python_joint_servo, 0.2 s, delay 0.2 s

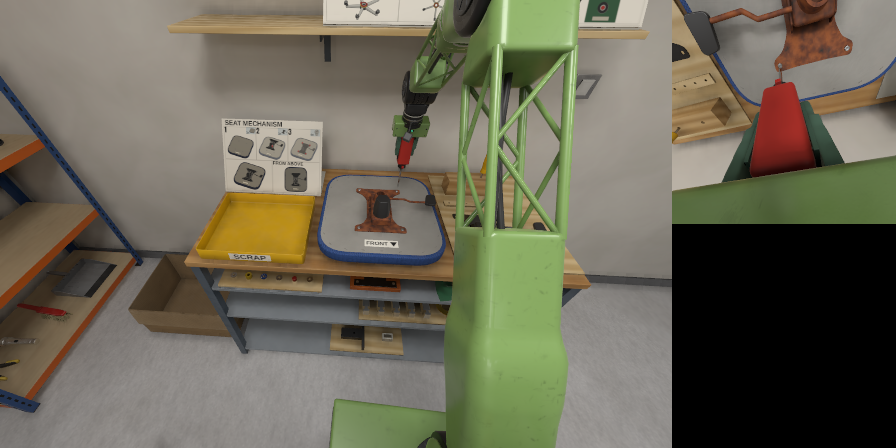R joints -4 36 92 0 41 0, 937 57 1032, 19 1 -98, -6 100 0, 41. Torso joints 609. Base. Camera 22 203 1534, 72 8 -69, 11 -99 0
arm.servo_j([-0.066, 0.630, 1.612, 0.000, 0.710, 0.006])
arm.gripper.move(0.041)
torso.move(0.609)
base.move(0.000, 0.000, 0.000)

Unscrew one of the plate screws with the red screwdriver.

arm.servo_j([-0.066, 0.632, 1.617, 0.001, 0.702, 0.004])
arm.gripper.move(0.032)
